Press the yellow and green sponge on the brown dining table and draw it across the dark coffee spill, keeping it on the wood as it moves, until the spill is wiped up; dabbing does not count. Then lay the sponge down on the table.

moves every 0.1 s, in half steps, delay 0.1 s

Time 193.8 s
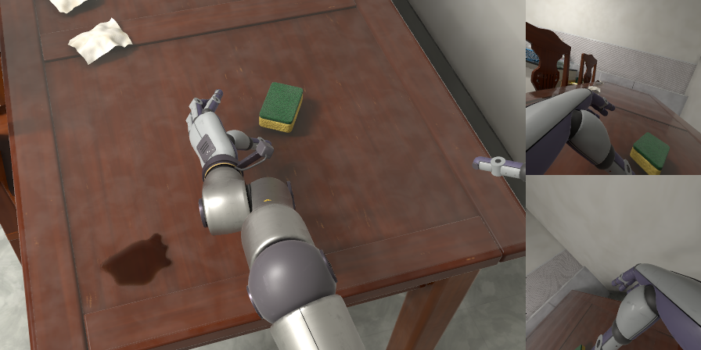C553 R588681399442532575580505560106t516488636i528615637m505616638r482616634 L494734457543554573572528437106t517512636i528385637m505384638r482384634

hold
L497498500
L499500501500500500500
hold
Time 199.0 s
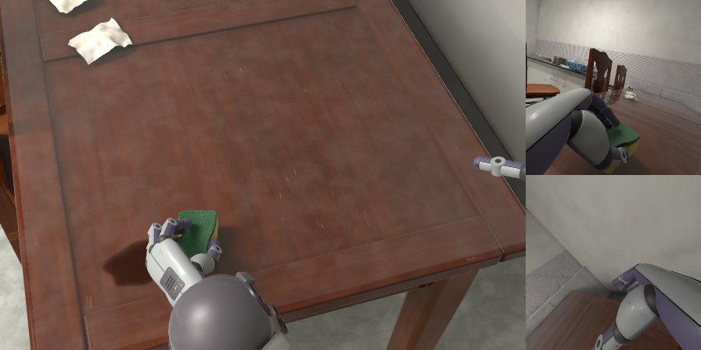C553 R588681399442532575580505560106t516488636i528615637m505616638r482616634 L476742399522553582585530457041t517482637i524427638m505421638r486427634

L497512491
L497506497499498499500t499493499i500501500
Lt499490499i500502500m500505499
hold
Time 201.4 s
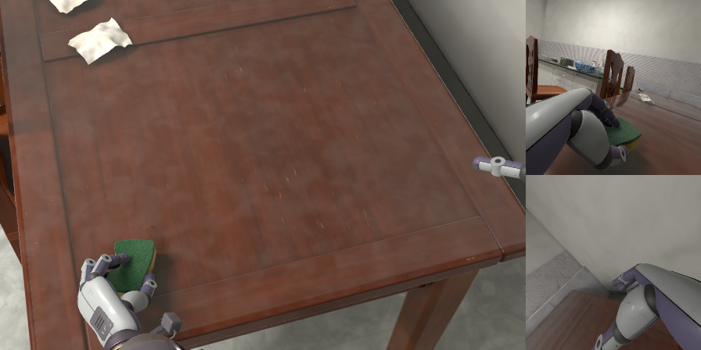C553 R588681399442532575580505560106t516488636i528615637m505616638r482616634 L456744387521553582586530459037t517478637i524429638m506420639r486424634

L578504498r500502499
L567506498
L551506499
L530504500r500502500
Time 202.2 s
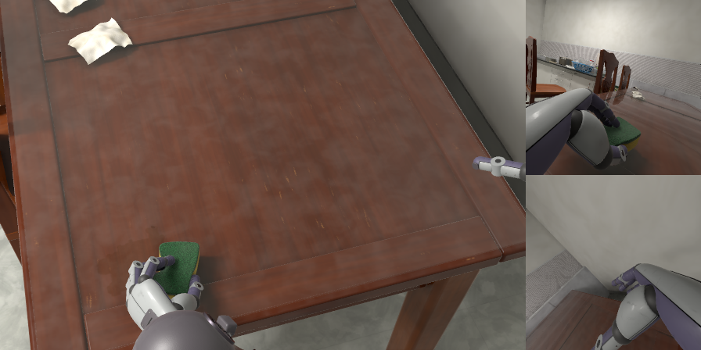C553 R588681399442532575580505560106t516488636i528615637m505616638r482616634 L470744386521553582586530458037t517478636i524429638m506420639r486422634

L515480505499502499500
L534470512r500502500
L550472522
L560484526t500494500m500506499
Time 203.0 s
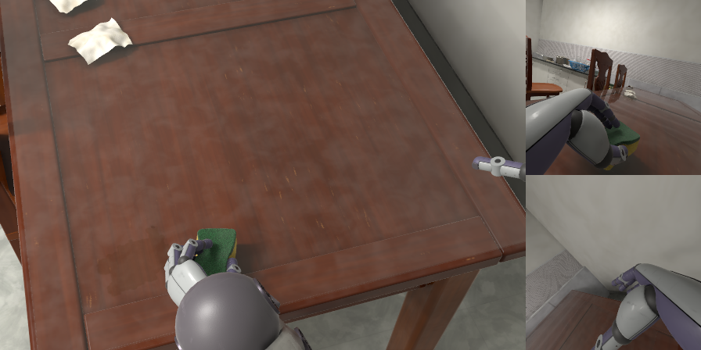C553 R588681399442532575580505560106t516488636i528615637m505616638r482616634 L486742392522554581586529457036t517478637i524430638m506421639r486422634

L506510503m500507498
hold
Li500501500
hold
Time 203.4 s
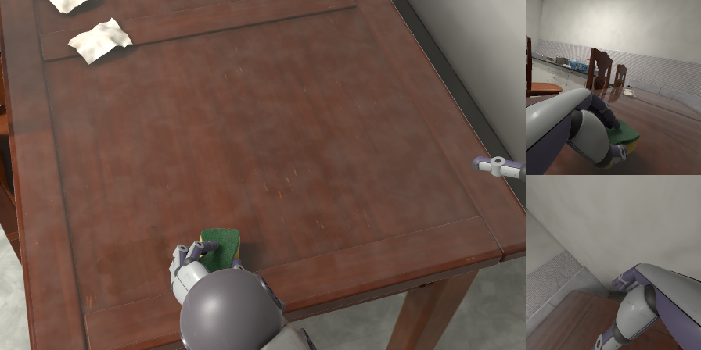C553 R588681399442532575580505560106t516488636i528615637m506616638r482616634 L487743392522554582586529458034t518477637i524431638m505421639r486422634

L500504500500500500500t499494499i500499500m500506498r500501499
L500502500t499506502i501486503m500494501r499491501
Lt499523502i503467503m500479501r498477501
L501500501t499530500i504461501m500473500r497468500
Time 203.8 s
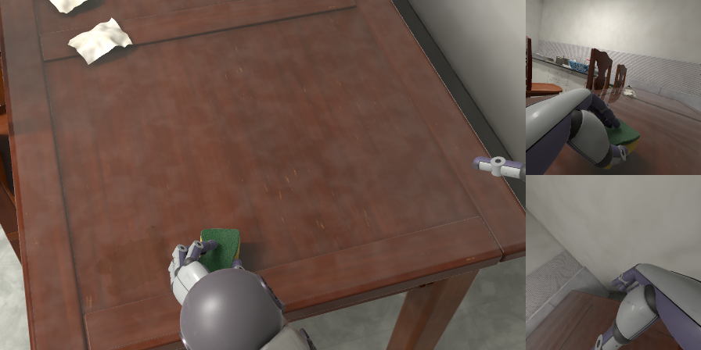C553 R588681399442532575580505560106t516488636i528615637m506616638r482616634 L487743392522554582586530458053t517485639i525419641m505413640r485413635

Lt500527497i503471498m500476498
Li502485497m500482497r499485498
Lt500505498m500492498
L500498500t499500500
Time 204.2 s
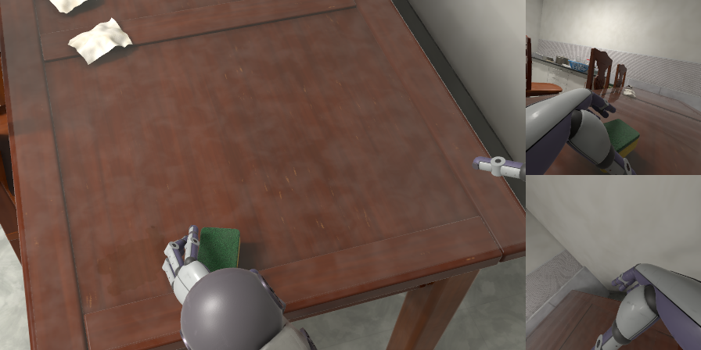C553 R588681399442532575580505560106t516488636i528615637m506616638r482616634 L487743393522554582586529458105t517511636i528390639m506388638r483388634

Lt500499500
hold
L501494499t500499500
L501476499
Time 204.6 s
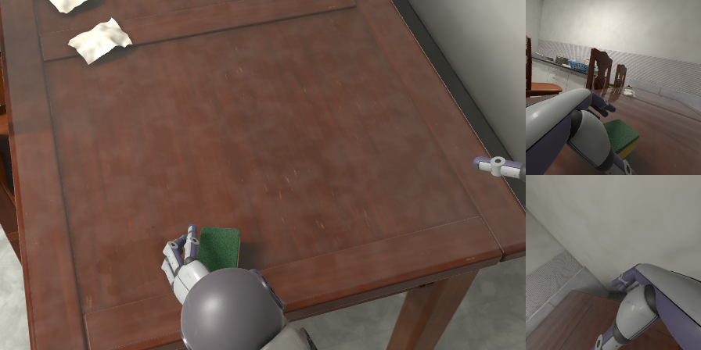C553 R588681399442532575580505560106t516488636i528615637m505616638r482616634 L487742393522554582586529458105t517510636i528389638m506387637r483387634

L509456497
L526436490
L546426482
L566432474
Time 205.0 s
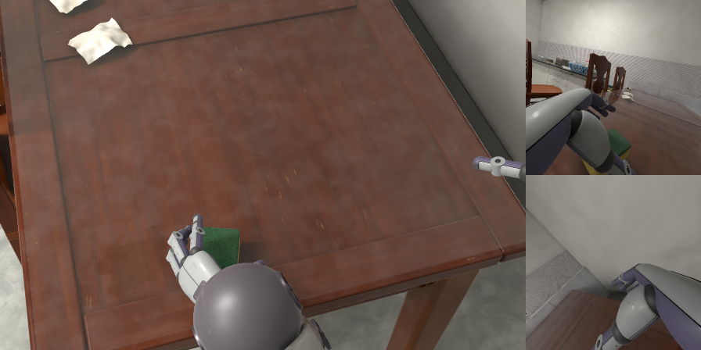C553 R588681399442532575580505560106t516488636i528615637m505616638r482616634 L493730390522554582586529458105t516509636i528389638m506387637r483387634

L577446471
L576466470
L565480475
L536490488
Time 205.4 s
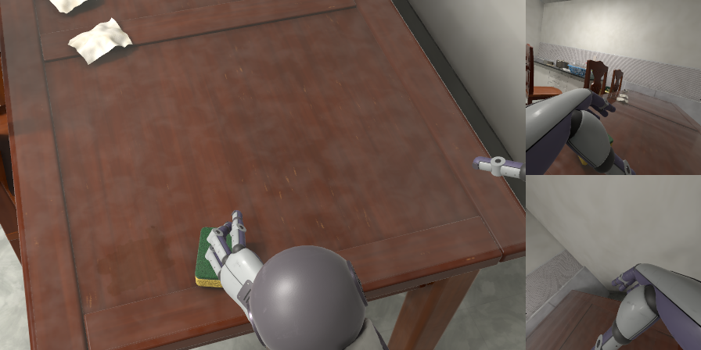C553 R588681399442532575580505560106t516488636i528615637m506616638r482616634 L507722384521554582586529458105t516509636i528389638m506387637r483387634

L510498496
hold
hold
hold
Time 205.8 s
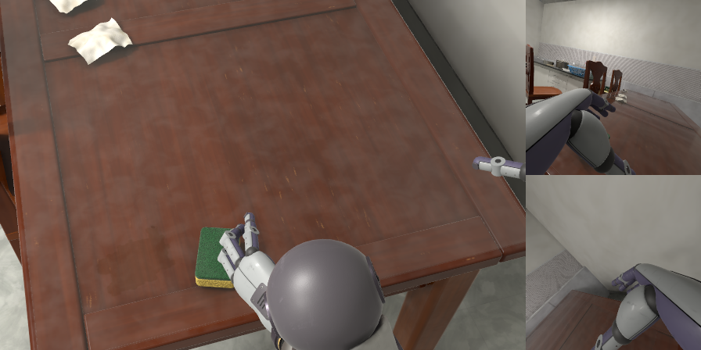C553 R588681399442532575580505560106t516488636i528615637m506616638r482616634 L510721383522554582586529458105t516509636i528389638m506387637r483387634

hold
hold
hold
hold
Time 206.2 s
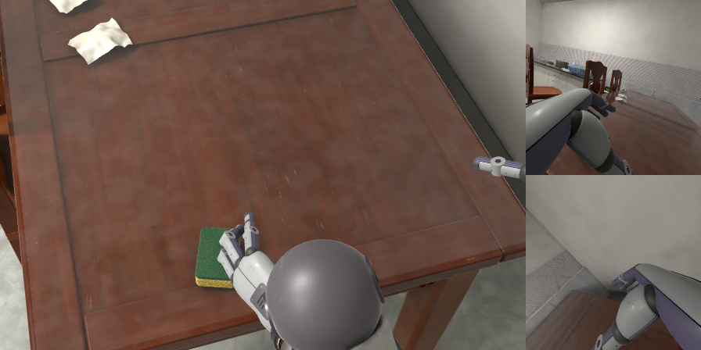C553 R588681399442532575580505560106t516488636i528615637m505616638r482616634 L510721383522554582586529458105t516509636i528389638m505387637r483387634

hold
hold
hold
hold
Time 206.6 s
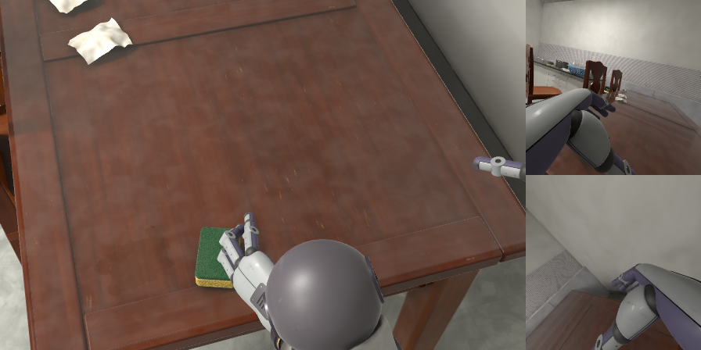C553 R588681399442532575580505560106t516488636i528615637m506616638r482616634 L510721383522554582586529458105t516509636i528389638m506387637r483387634

hold
hold
hold
hold
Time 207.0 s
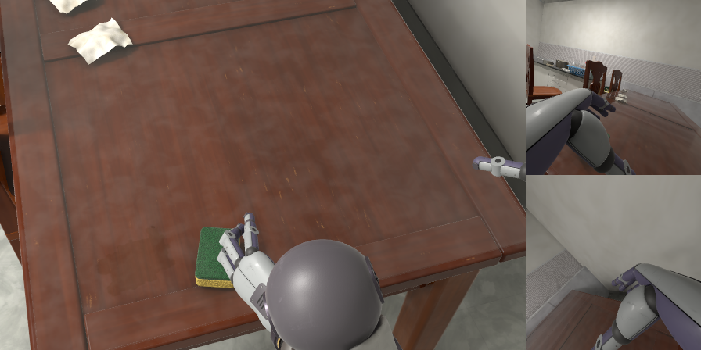C553 R588681399442532575580505560106t516488636i528615637m506616638r482616634 L510721383522554582586529458105t516509636i528389638m505387637r483387634

done
